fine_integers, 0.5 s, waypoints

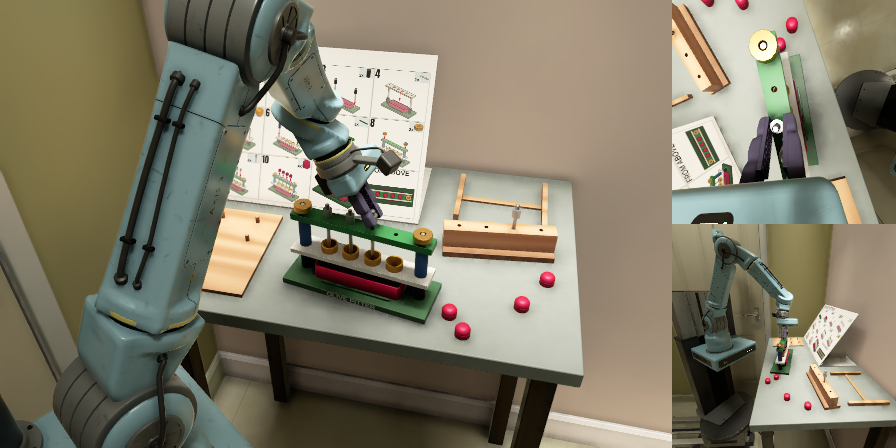R 496 89 155, 20 -45 -87, -92 -40 0, 13. Base. Camera -27 -457 736, 50 60 -62, 75 -66 -3
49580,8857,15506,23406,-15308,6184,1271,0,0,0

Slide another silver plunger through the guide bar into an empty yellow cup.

49607,8881,14535,23335,-15408,6178,2778,-5,-9,1
